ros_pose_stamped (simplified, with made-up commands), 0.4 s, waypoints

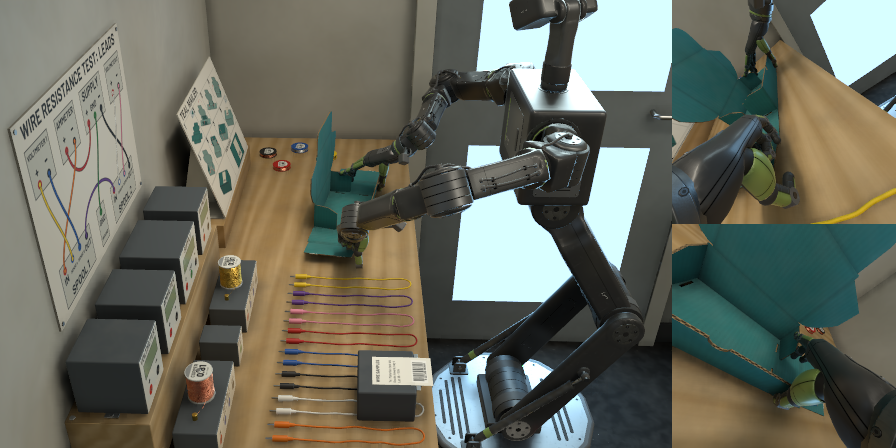R 429 -231 34, 13 -11 -99, 95 -27 15, 85, tips 9 26 127, 26 140 101, 6 111 125, -13 112 120, -29 108 100. L 466 104 11, 0 -10 -99, -3 99 -10, 29, tips 16 -16 107, 16 -78 108, 6 -43 74, -10 -40 66, -22 -39 59. Base. Camera 487 1630 1051, 2 -85 -53, -100 -2 0
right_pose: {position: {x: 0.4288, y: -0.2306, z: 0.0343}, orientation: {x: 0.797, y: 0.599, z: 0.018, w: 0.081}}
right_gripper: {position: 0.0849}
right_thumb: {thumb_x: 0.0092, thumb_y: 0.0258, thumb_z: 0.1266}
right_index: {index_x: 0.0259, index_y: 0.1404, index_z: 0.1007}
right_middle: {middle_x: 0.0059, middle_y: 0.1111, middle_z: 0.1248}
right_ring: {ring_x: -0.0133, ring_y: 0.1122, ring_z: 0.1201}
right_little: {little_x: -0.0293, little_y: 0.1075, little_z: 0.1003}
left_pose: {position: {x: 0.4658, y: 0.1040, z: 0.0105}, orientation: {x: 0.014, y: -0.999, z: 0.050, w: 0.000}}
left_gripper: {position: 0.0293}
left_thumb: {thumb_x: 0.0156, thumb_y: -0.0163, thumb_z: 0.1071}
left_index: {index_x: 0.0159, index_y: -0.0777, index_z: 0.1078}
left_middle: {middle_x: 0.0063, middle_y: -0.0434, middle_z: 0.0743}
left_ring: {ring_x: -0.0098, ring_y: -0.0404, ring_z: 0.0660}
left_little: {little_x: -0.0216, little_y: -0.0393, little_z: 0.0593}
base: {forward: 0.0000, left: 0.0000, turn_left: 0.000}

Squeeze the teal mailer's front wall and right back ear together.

right_pose: {position: {x: 0.4236, y: -0.2327, z: 0.0202}, orientation: {x: 0.800, y: 0.598, z: -0.010, w: 0.052}}
right_gripper: {position: 0.0411}
right_thumb: {thumb_x: 0.0224, thumb_y: 0.0619, thumb_z: 0.1153}
right_index: {index_x: 0.0230, index_y: 0.1257, index_z: 0.1136}
right_middle: {middle_x: 0.0083, middle_y: 0.1087, middle_z: 0.1255}
right_ring: {ring_x: -0.0133, ring_y: 0.1124, ring_z: 0.1200}
right_little: {little_x: -0.0291, little_y: 0.1075, little_z: 0.1004}
left_pose: {position: {x: 0.4668, y: 0.1035, z: 0.0104}, orientation: {x: 0.014, y: -0.999, z: 0.050, w: 0.001}}
left_gripper: {position: 0.0291}
left_thumb: {thumb_x: 0.0149, thumb_y: -0.0169, thumb_z: 0.1072}
left_index: {index_x: 0.0161, index_y: -0.0779, index_z: 0.1070}
left_middle: {middle_x: 0.0062, middle_y: -0.0435, middle_z: 0.0748}
left_ring: {ring_x: -0.0098, ring_y: -0.0403, ring_z: 0.0651}
left_little: {little_x: -0.0206, little_y: -0.0390, little_z: 0.0583}
base: {forward: 0.0000, left: 0.0000, turn_left: -0.001}
